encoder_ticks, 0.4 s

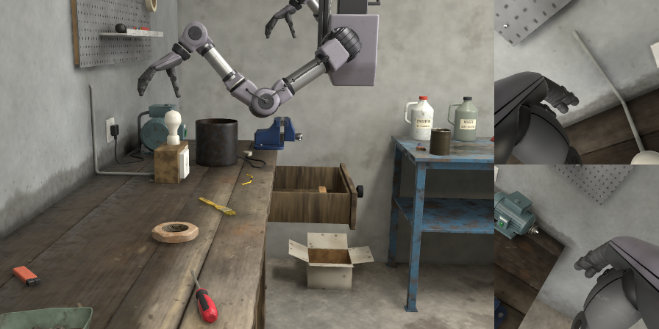R joints 53 97 124 -75 100 -146, 281 -350 1361, 0 0 -100, 100 0 0, 96, tips 15 -12 123, 26 105 124, 5 106 125, -16 106 122, -40 102 103. L joints 49 19 91 8 -99 11, 638 424 1166, 7 2 -100, -96 -27 -7, 96, tips 15 12 123, 26 -106 124, 5 -106 125, -16 -106 122, -40 -102 103. Torso joints 500. Base. Camera 168 2234 1327, 10 -97 -21, -99 -10 1
2650,3150,3459,1190,3180,389,96,15,-12,123,26,105,124,5,106,125,-16,106,122,-40,102,103,2602,2261,3079,2144,920,2168,96,15,12,123,26,-106,124,5,-106,125,-16,-106,122,-40,-102,103,500,0,0,2048

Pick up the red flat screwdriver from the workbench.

2651,3149,3458,1189,3181,388,96,15,-12,123,26,105,124,5,106,125,-16,106,122,-40,102,103,2603,2259,3078,2141,919,2167,96,15,12,123,26,-105,124,5,-106,125,-16,-106,122,-40,-102,103,500,0,29,2067
